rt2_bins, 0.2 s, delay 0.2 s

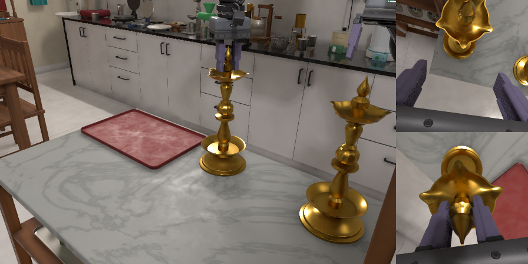R 487 38 304, 0 0 -100, 85 -52 0, 31. L 414 370 368, 41 4 -91, 8 -100 -1, 94. Base. Camera 1177 525 524, -68 -58 -44, -65 76 1

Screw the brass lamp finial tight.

0 128 128 128 129 127 38 255 128 128 128 128 128 128 0 128 128 128
